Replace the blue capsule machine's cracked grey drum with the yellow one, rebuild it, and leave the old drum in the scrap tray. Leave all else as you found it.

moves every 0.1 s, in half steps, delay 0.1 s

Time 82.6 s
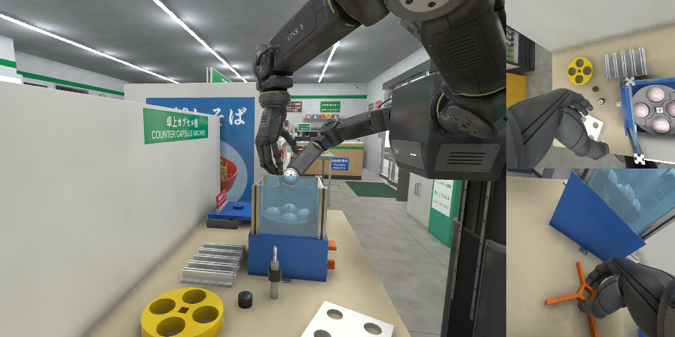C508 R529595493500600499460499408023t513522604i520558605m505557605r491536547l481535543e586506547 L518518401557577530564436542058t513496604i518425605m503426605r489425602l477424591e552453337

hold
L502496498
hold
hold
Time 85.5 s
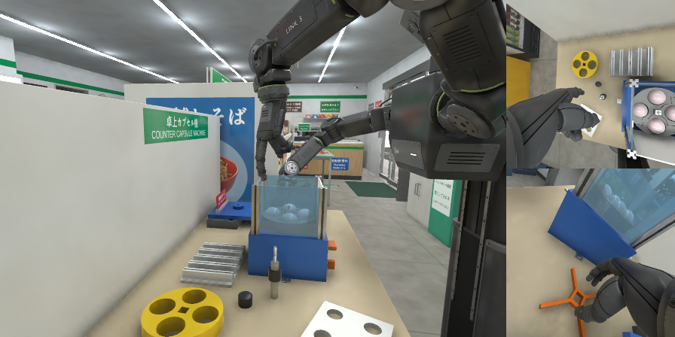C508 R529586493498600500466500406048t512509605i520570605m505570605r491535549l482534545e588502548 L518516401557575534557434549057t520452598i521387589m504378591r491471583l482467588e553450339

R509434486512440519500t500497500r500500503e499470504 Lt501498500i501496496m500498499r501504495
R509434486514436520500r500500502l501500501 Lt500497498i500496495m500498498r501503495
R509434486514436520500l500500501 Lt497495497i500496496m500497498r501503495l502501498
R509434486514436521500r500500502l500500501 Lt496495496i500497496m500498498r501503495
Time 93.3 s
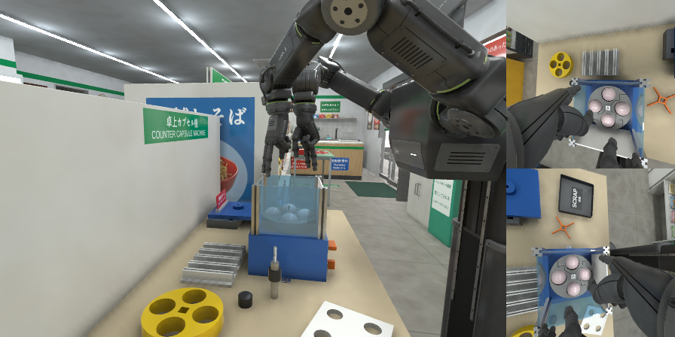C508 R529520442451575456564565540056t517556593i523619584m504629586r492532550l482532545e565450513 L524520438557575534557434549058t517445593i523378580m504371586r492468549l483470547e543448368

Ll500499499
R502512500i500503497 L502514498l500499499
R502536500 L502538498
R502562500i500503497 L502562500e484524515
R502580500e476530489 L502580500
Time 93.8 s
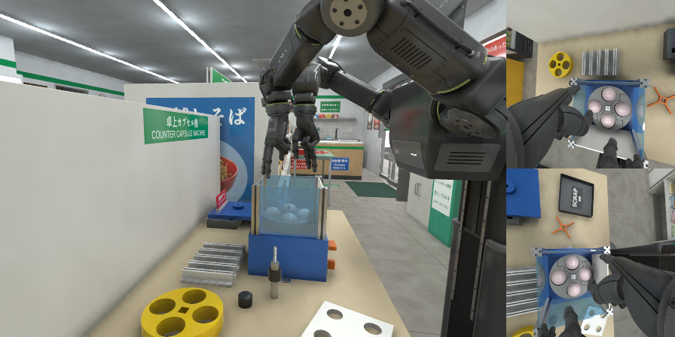C508 R529522442451575456564565540057t517556593i523621581m504629586r492532550l482532545e565451513 L524522438557575534558434549058t517445593i523378579m504371586r492468549l482469546e542449369

R504588501e473532484 L500588500
R504592501i500502498e471536483 L502592498
R504588499 L502588498e471556510
R504582499 L504580499e472560506
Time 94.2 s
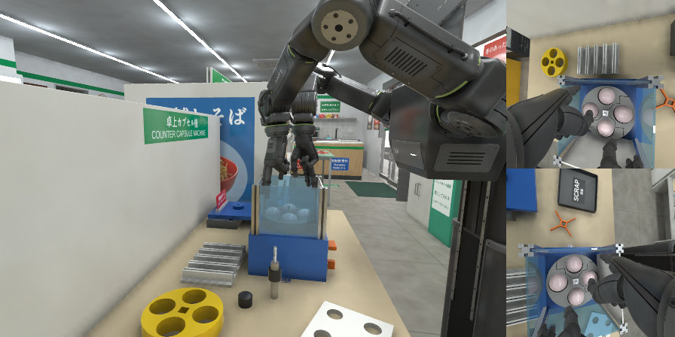C508 R529536442451575456564565540057t517556593i523622580m504629586r492532550l482532545e560456511 L524536438557575533557434549058t517445593i523378579m504371586r492468549l482469546e539454371

R504568501i500499501 L504570499e476554505
R502556500 L502556498i500499499
R502544500i500498502 L502546498
R504538501 L502538500e487538501
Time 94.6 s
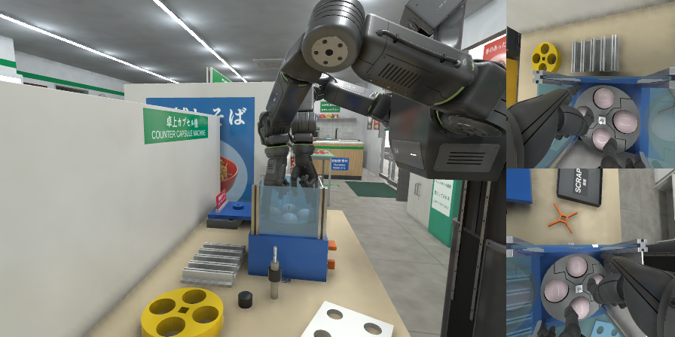C508 R529549442451575456564565540057t517555593i523622580m504629586r492532550l482532545e556462509 L524549438557575534557434549058t517445593i523377579m504371586r492468549l482469546e535463372

R504530501i500499501 L502530500e488538497
Le491530496
L502506498
Li500500501
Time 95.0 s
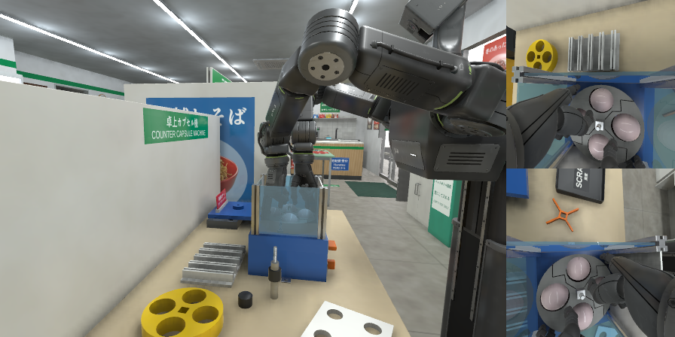C508 R529555442451575456564565540057t517555593i523621581m504629586r492532550l482532545e555465508 L524555438557575533557434549058t517445593i523377578m504371586r492468549l482469546e533468372

hold
Li500501501
Li499505506m500505505
Li498503504m500507507
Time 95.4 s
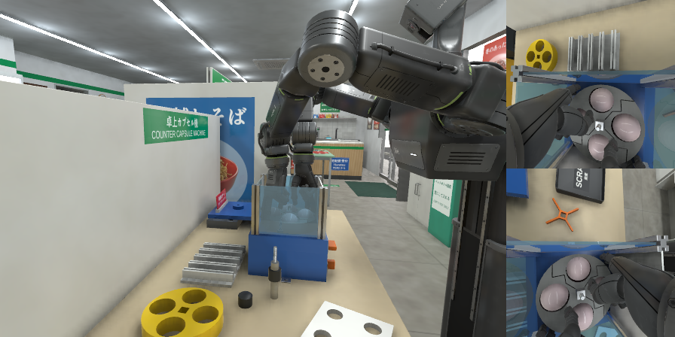C508 R529555442451575456564565540057t517556593i523620581m504629586r492532550l482532545e555465508 L524555438557575534557434549058t517445593i523378579m504371586r492468549l482469546e533469372

Li498502503m499507507
Li499503504m499508507
Li499505505m499508506
Li499506506m500508506
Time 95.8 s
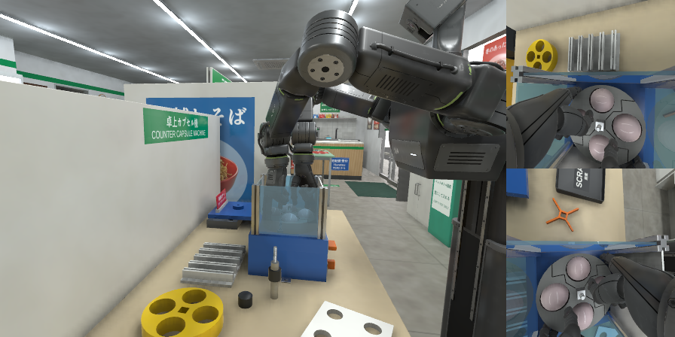C508 R529555442451575456564565540056t517556593i523620581m504629586r492532550l482532545e555465508 L524555438557575534558434549052t517445593i521382585m503379593r492468549l482469546e533469372

Lm500508506
Lm500508506
Lm500508506
hold
hold
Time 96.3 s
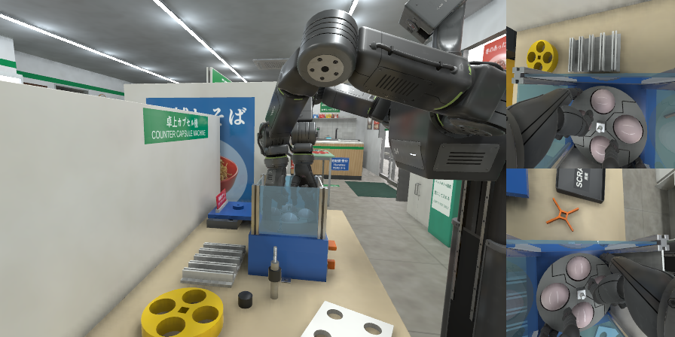C508 R529555442451575456564565540057t517556593i523620581m504629586r492532550l482532545e555465508 L523555438557575533558435549049t517445593i520385588m503381595r492468549l482469546e533469372

Ri499498503m500493507 Lt500500501
Ri498498503
Ri498498503m499493507 Lm501507505
Ri499496504m500492507 Lt500501501
Ri499495505m499492506
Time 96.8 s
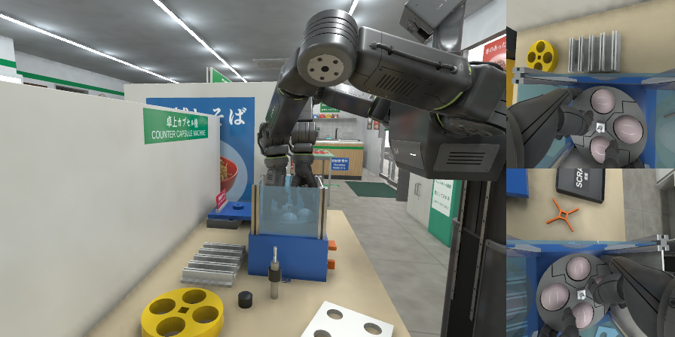C508 R529555442451575456564565540052t517556593i521619584m503623592r492532550l482532545e555465508 L523555438557575533558435549049t517445594i520385588m503381595r492468549l482469546e533468372

Ri499495505
Ri499497503m500494505 Lm500508505
hold
hold
R498480498 L505480503
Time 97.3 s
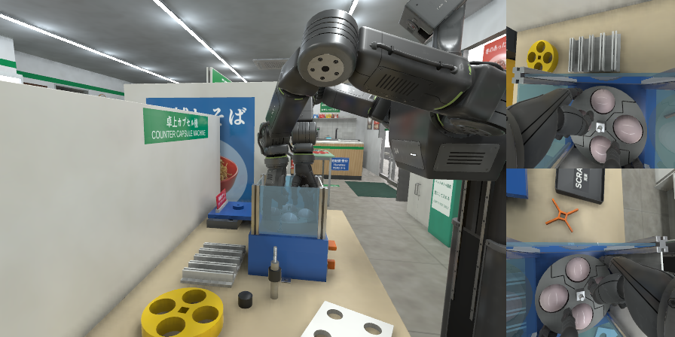C508 R529555442452576456565565540050t517556593i520616587m503620594r492532550l482532545e555465508 L523555438557575533558435549050t517446594i520385588m503381595r492468549l482469546e533468372

R498460498 L505460503
R500440498t500499501 L506442501
R501434496e518468510 L508434502
R501432496e519468508 L508432502m501507505
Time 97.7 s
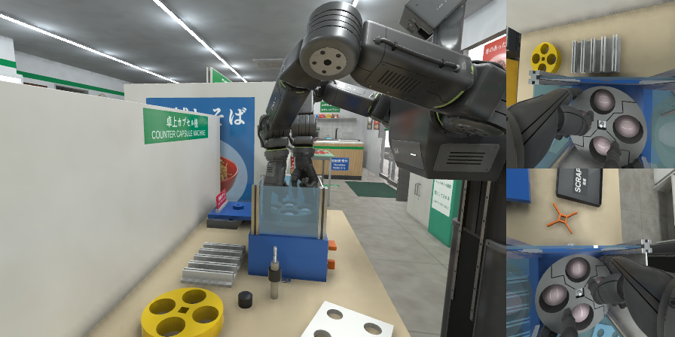C508 R529548442452576456565565540050t517555593i520616587m503620594r492532550l482532545e556463509 L523549438556576533558435549050t517446594i520385588m503381595r492468549l482469546e534466371

R501432496e519468506 L505432503
R498432498t500501499 L505432503500500498500
R498432498 L505432503
R498432498 L506432501
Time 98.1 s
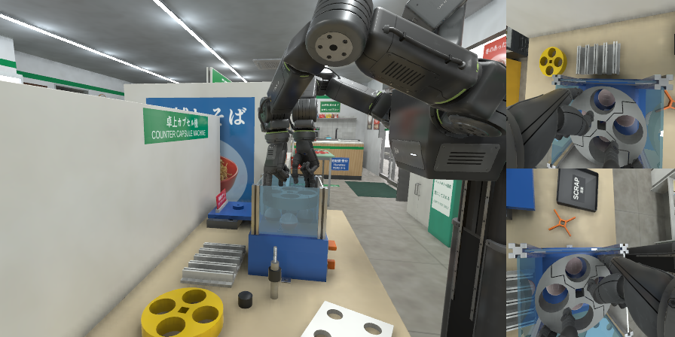C508 R529537442452576456565565540051t517555593i520616587m503620594r492532550l482532545e560457511 L523538438556576533558435549050t517446594i520385588m503381595r492468549l482469546e536461368

R498432498 L506430501e515468495
R500432498m501494504 L506430501e520460500
R500428498 L505428503e525452506
R502420502500498502500t500499501 L507420508500498498500e528448510
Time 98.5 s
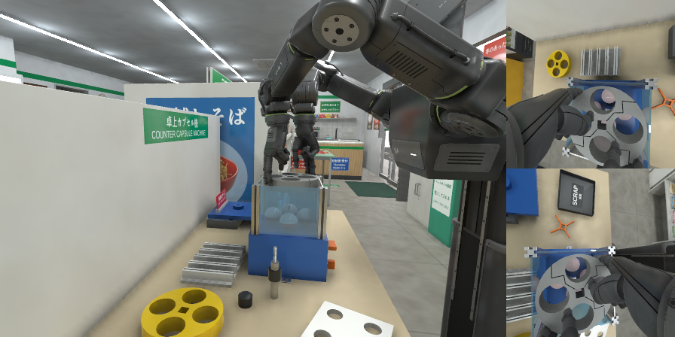C508 R529526442452576456565565540050t517556593i520616587m503620594r492532550l482532545e563453513 L523526438556576533558435550050t517446594i520385588m503381595r492468549l482469546e539455367

R501414513500494502500 L509414516500494498500e535444520
R505438542500490502500e536488541 L513438544500490500500e523458544
R508470574498488502500e543506565 L519470574500488500500e506488565
R513500597498488502500e549522583 L523502599500488498500
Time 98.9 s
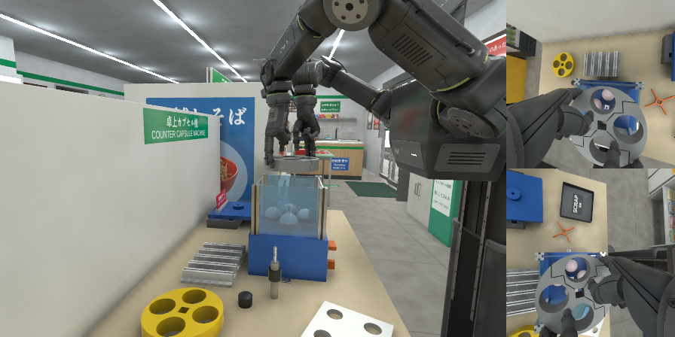C508 R530514446453576455563565543051t517555593i520616587m503620594r492532550l482532545e568449516 L524514441555576535556435552050t517446594i520385588m503381595r492468550l482469546e544446370

R514516603498490502500i499498502e551532583 L523516608502490498500
R513520591500492502500e546532570 L521520593502492498500
R512516568500494500500 L519514572502494500500
R508510539t500500499 L515508542m501507505
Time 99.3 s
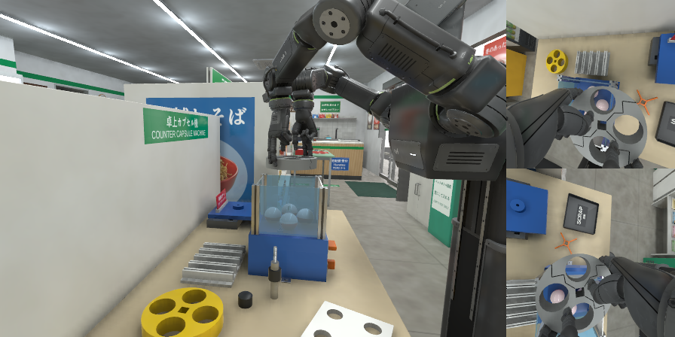C508 R532516463456575451560565546051t517555594i520617586m503621594r492532550l482532545e577453530 L526516458553576538553435555050t517446594i520385588m503381595r492468550l482469546e543447384

Rt500501499 L510504519502496498500
hold
hold
R499498496500500502500
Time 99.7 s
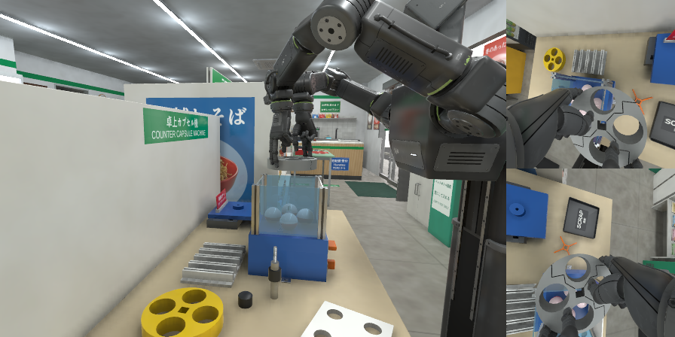C508 R533517466457576451560565547051t517556593i520617586m503621594r492532550l482532545e580455534 L527517462552576539552435556050t517446594i520385588m503381595r492468550l482469546e543449389

L506498501
hold
hold
hold
R499500496 B501498495
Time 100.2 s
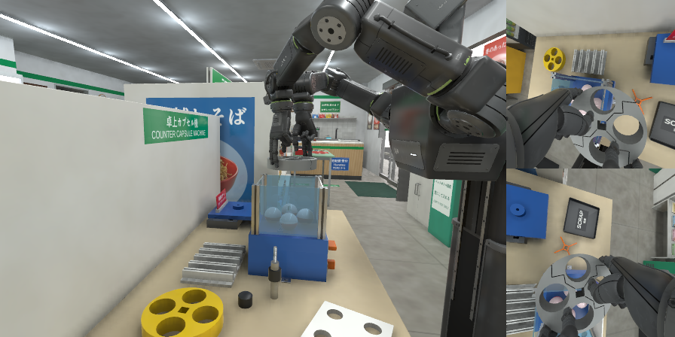C508 R533517467457576451560565547050t517556593i520617586m503621594r492532550l482532545e580455534 L527517462552576539552435556050t517446594i520385588m503381595r492468550l482469546e543449389

B504494482
B508489466
B511484451
B513480439
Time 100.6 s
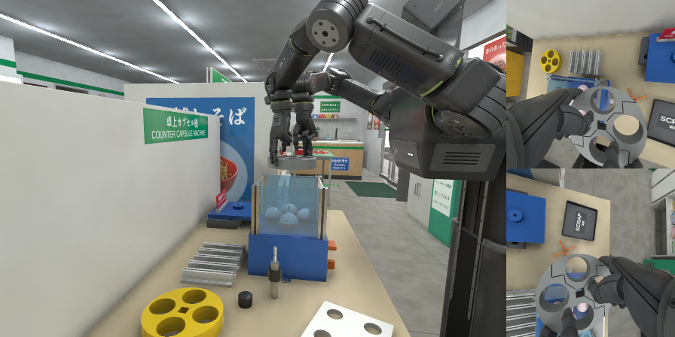C508 R534517472454576454562564545050t517556593i520617586m503621594r492532550l482532545e584455539 L528517468554575537554435553050t517446594i520385588m503381595r492468550l482469546e540449395

B515477430
B516476427
Li499502502 B516476427
B514478432
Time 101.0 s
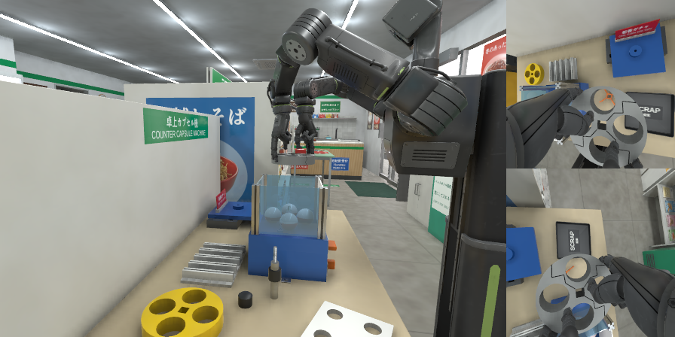C508 R540517502446576463569565532050t517556593i520617586m503621594r492532550l482532545e602455556 L534517498560576525563435542050t517446594i520385588m503381595r492468550l482469546e532449423

B512481441
B510485453
B507490468
B504495484
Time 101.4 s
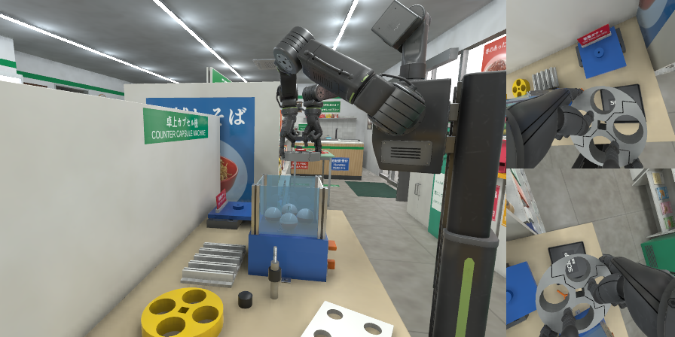C508 R551517526441576473574565519050t517556593i520617586m503621594r492532550l482532545e621455568 L544517523564576514570435531050t517446594i520385588m503381595r492468550l482469546e529449449

hold
hold
hold
hold
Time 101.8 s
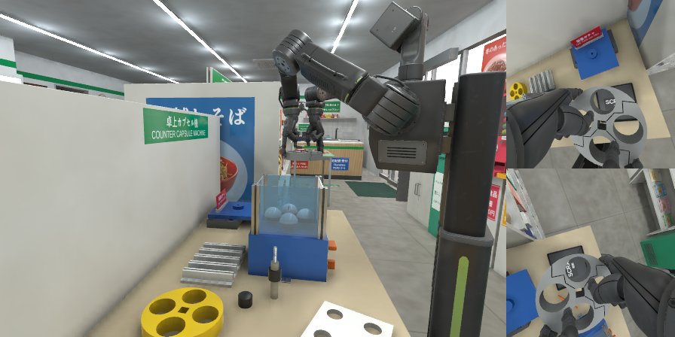C508 R553517528440576474574565517050t517556593i520617586m503621594r492532550l482532545e624455570 L546517526564576513571435528050t517446594i520385588m503381595r492468550l482469546e529449454

hold
hold
hold
hold
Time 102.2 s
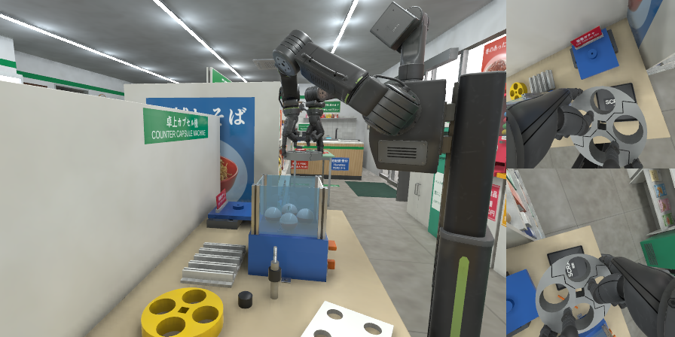C508 R553517529440576474574565517050t517556593i520617586m503621594r492532550l482532545e624455570 L546517527564576513571435529050t517446594i520385588m503381595r492468550l482469546e529449454

R499522496 L506522499
R500548500 L508548502
R502578502 L509578504
R501592504500498502500e481536512 L509594506
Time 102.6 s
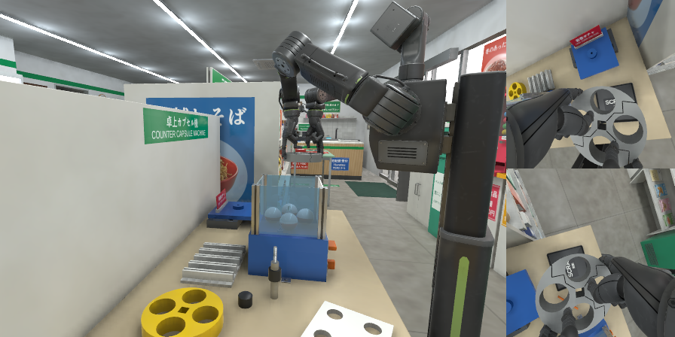C508 R553520529440576475574565517050t517556593i520617586m503621594r492532550l482532545e624457570 L546520527564576513571435528050t517446594i520385588m503381595r492468550l482469546e529450455

R503602505e479538512 L509602506e484560527
R503604503m501494505 L511604505502498498500e480568526
R506606501500498502500e478564518 L512606503e476582523
R504606501e480572518 L512606503e478586524
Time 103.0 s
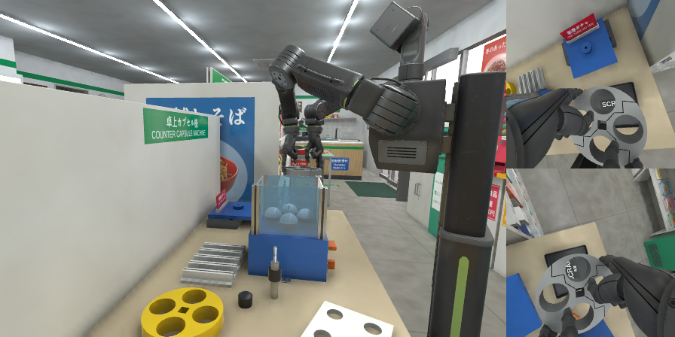C508 R554537530440576474574565518051t517556593i520617586m503621593r492532550l482532545e621463572 L547537528564576513570435529050t517446594i520385588m503381595r492468550l482469546e526459459

R503606503 L511608505500498500500e481596522
R503606505 L511608506e484602519
R503606503500498502500 L511606506e488606518
R503602503 L511604505502498498500e496594518
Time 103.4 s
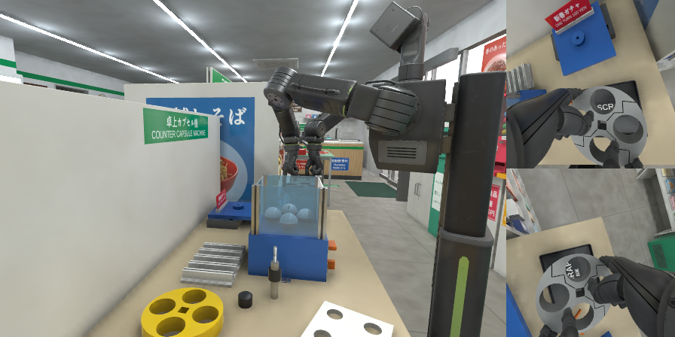C508 R554554531440576473574565518051t517556593i520617586m503621594r492532550l482532545e617474575 L548555529564576513570435530050t517446594i520385588m503381595r492468550l482469546e523474462

R504588501 L510588502e499580512
R504568501 L510570502e500568508
R502542498 L508542500e499546504
Le502526502
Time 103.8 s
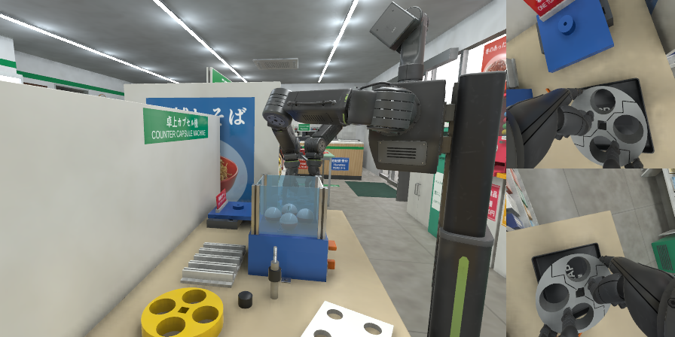C508 R555570532441576473574565519050t517556593i520617586m503621594r492532550l482532545e614482575 L548570530564576514570435530050t517446594i520385588m503381595r492468550l482469546e522487464

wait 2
R497498497
hold
Lm502507505
hold
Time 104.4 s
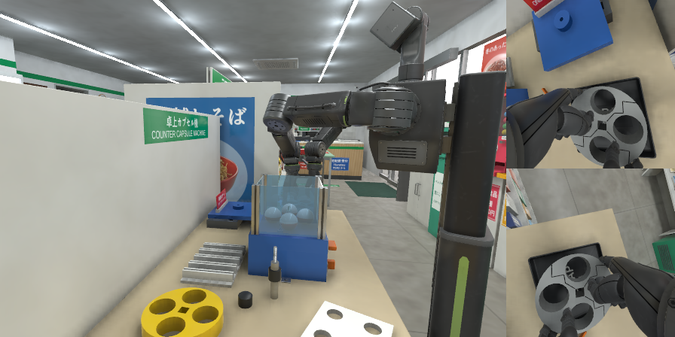C508 R556573533441576473574565519050t517556593i520617586m503621594r492532550l482532545e613483575 L549573530564576514570435530050t517446594i520385588m503381595r492468550l482469546e522490464

hold
Lm501507505
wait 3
R499510494 L507510497
R502522492e500528502 L509522496
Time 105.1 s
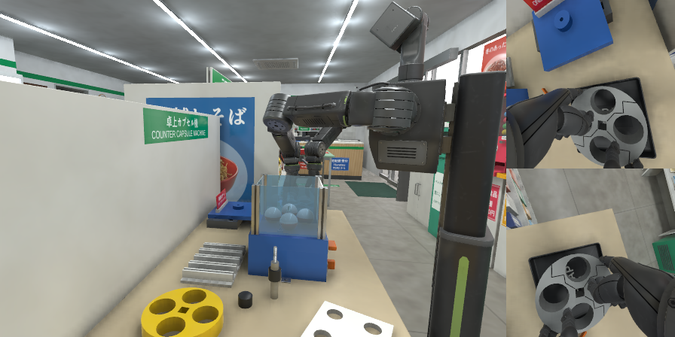C508 R556573533441576473574565519050t517556593i520617586m503621594r492532550l482532545e613483575 L549573530564576515570435530050t517446594i520385588m504381595r492468550l482469546e522490464

R502532492e500542502 L509532496e500536498
R499536494e500544502 L509536496e500546498
R499536496 L507536497500498498500e502544498
R497534495 L505534497e505536503
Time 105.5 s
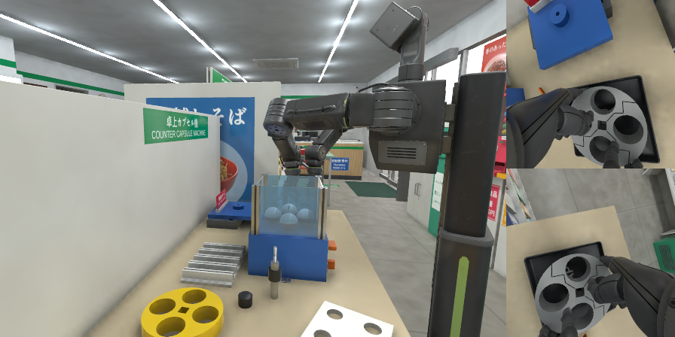C508 R556577532441576473574565519050t517556593i520617586m503621594r492532550l482532545e613488575 L549577530564576514570435530050t517446594i520385588m504381595r492468550l482469546e522494464

R497522495 L505524497e504524501
hold
Ri500497503
L506500499i500502502
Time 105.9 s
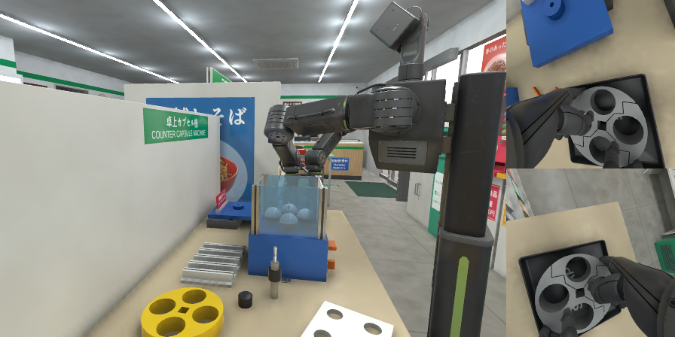C508 R556582532441576473574565519050t517556593i520617586m503621594r492532550l482532545e613491575 L549582530564576515570435530050t517446594i520385588m504381595r492468550l482469546e522498464

hold
hold
R497500497 Li501496496m500494495
Rt500499500 Li501497496m500492493
Rt500499501i499498502 Li501497497m500493493
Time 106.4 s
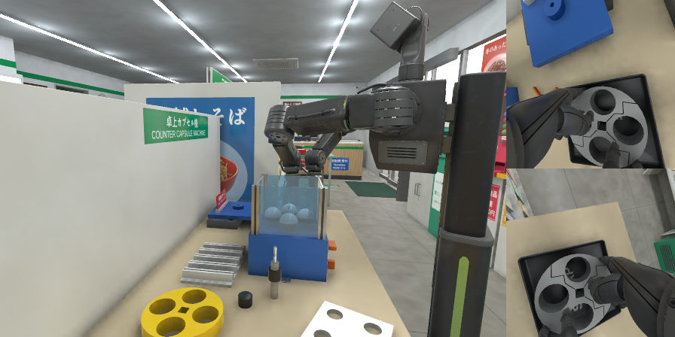C508 R556582532441576473574564519050t517556593i520616587m503620594r492532550l482532545e612491575 L549582530564576515570435531051t517446594i521384587m504380594r492468550l482469546e523498465

Li501496495m500494493
Ri499498502m501496503 Li500497497m500497497
Li500498497m500500501
Ri499498502 Li499500500m500501502
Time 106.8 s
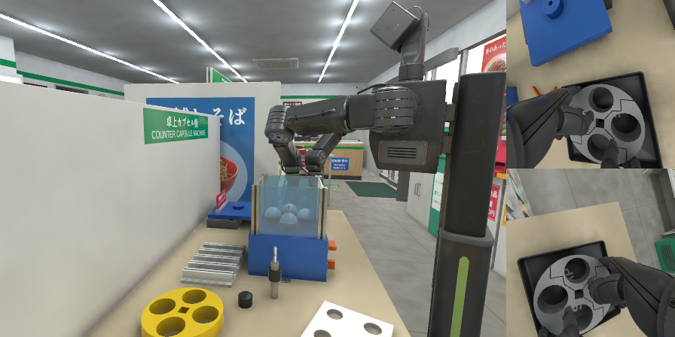C508 R556582532441576473574565519049t517555594i520615588m503619595r492532550l482532545e612492575 L550582530564575515569435530058t517446594i522379582m504371586r492468550l482469546e523499465

Li499502502m500501501
Li499502502m500500499
Li499502502m500500499
Rm502497502 Li499500501m500499500
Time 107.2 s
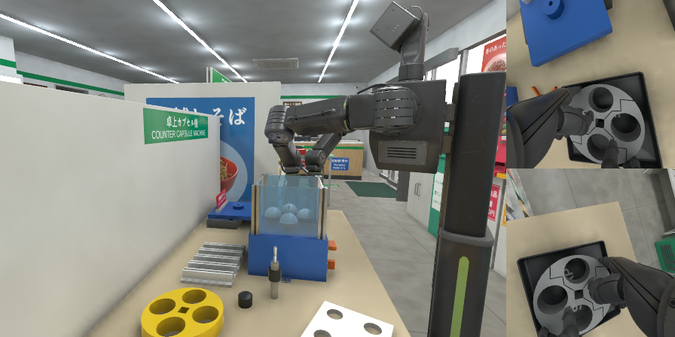C508 R556582532441576473574565519049t517555594i520615588m503618596r492532550l482532545e612492575 L549582530564575515570435530057t517446594i521380583m504373587r492468550l482469546e522499464

Li500499499
hold
Li501501501
Ri501504496m500506495 Li501503503
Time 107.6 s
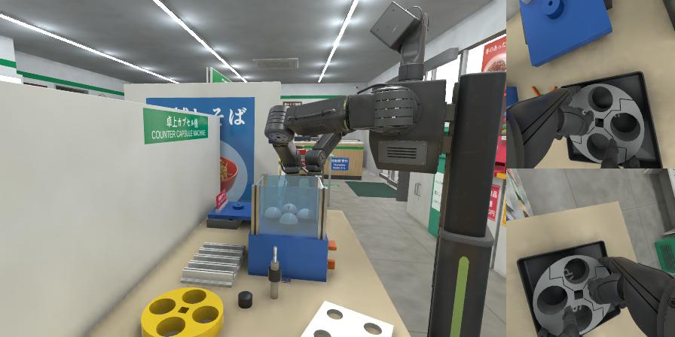C508 R556582532441576473574565519049t517555594i520614589m504618596r492532550l482532545e612492575 L550582530564575515569435530058t517446594i521379581m504372587r492468550l482469546e523499465

Ri501503497m500508493 Li501504504
Ri502503497m500507493
Ri501503497m500506494 Li500503503
Rm500503497 Li499503503
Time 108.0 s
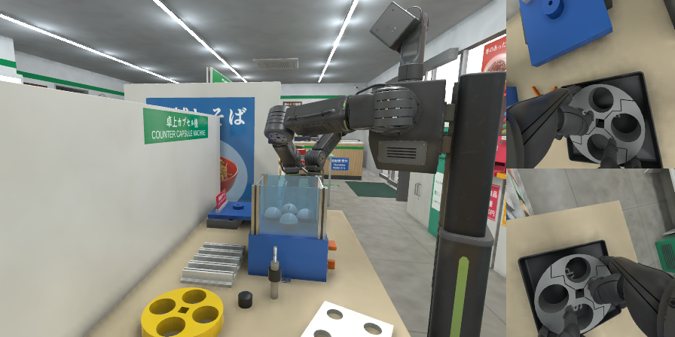C508 R556582532440575473573565519054t517555594i521618585m504625589r492532550l482532545e612492575 L550582530564575515569435530056t517446594i522382584m504372587r492468550l482469546e522499464

Ri500502497
Rm499503497 Li498503503
Ri500502498 Li498503503
Ri500503497m499503496
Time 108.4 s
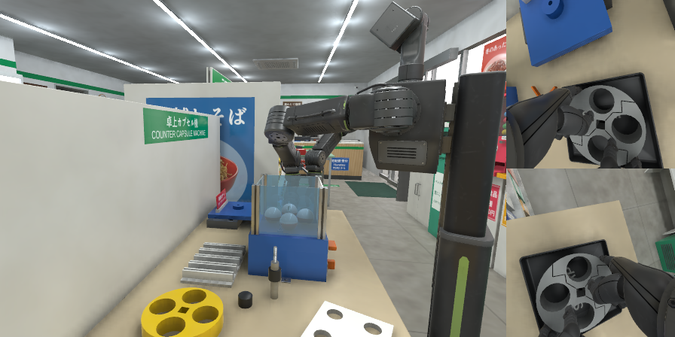C508 R556582532440575473573565519056t517555594i521619583m504628587r492532550l482532545e613492575 L550582530564575515569435530055t517446594i521384586m504372587r492468550l482469546e522499465

Li499503503
Rm499503496
Ri500499501m500503496 Li501502502
Rt500500499 Li502500500
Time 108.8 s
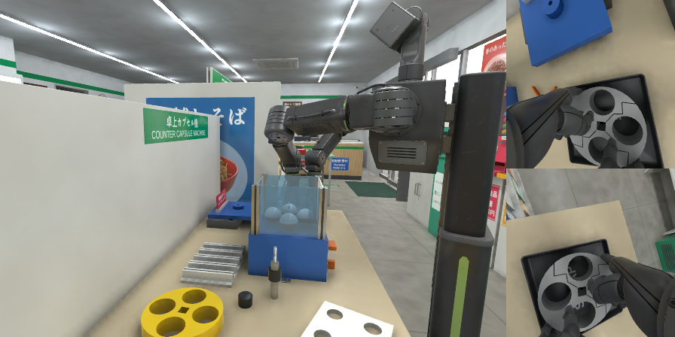C508 R556582532440575473573565519058t517555594i521622580m503630585r492532550l482532545e613492575 L550582530564575515569435530054t517446594i520386588m504372587r492468550l482469546e522499465

Rt500501499m501503496 Li503499499
Ri501499501m501502497 Li503497497
Ri501498502 Li501496496
Ri501498503m500501499 Li500495495m500500499
R499498496i500497503m499497503
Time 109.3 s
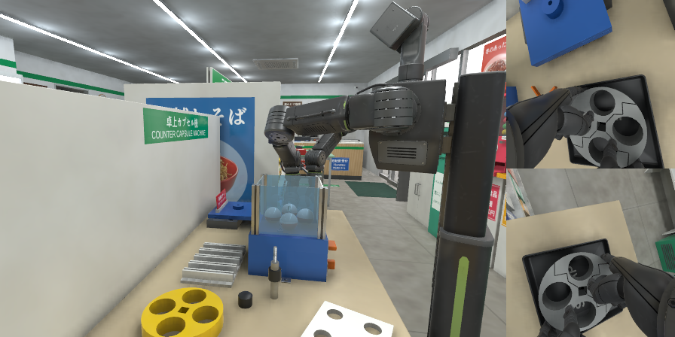C508 R556582532440575473573565519057t517556593i522620582m504631583r492532550l482532545e613492575 L550582530564575515569435530056t517446594i523383586m504372587r492468550l482469546e523499465

Rm498496505 Li500498498m500499499
Ri499499502m498496505 Li500498497
Ri499499502m500499502 Li500498497
Ri498498502m501500500 Li500497497
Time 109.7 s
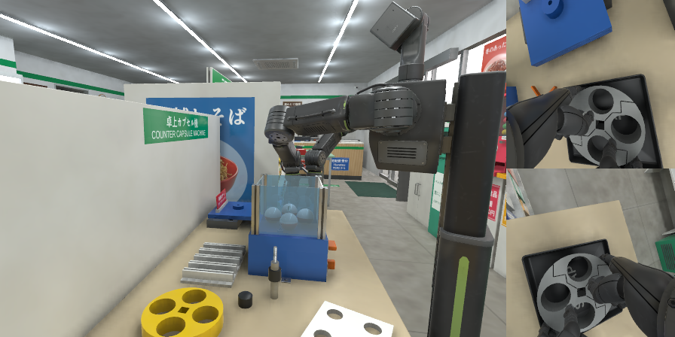C508 R556582532440575473573565519055t517556593i522618584m503628587r492532550l482532545e612492575 L550582530564575515569435530058t517446594i522380582m504371586r492468550l482469546e522499465

Ri498501500m501501499
Ri499503497m501503497
Ri501504496 Li501498497
hold
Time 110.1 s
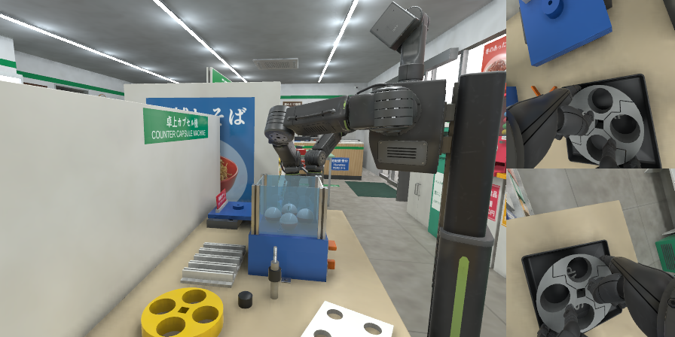C508 R556582532440575473573565519056t517556593i520620583m504629586r492532550l482532545e612492575 L550582530564575515569435530059t517446594i522378580m504371586r492468550l482469546e522499465

Ri502502497m500503496 Li501499498
Ri502502497 Li501500500
R500494498 L500494498i500502503
R503476497m499503497 L501476496i500504505
R499454494m498503497 L497454495i499503504
R489432485500502500500m498502497 L487432487500502500500i500501500
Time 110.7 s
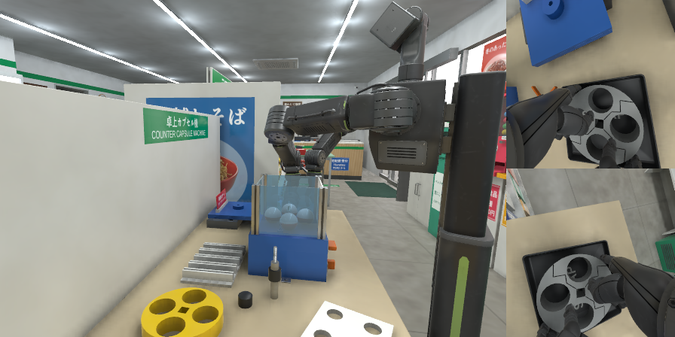C508 R555581532440575473573565519057t517556593i523620582m504631584r492532550l482532545e613491575 L550581530564575515569435530058t517446594i523380582m504371586r492468550l482469546e522498464

R477420476500504500500 L474420478500506500500i500499498
R462412467500506502500m501501499 L462410467500508498500m500500499
R453408461500508502500 L451408461500510498500e466446449
R448406456500510502500m501501499 L445404459500510498500e469442446
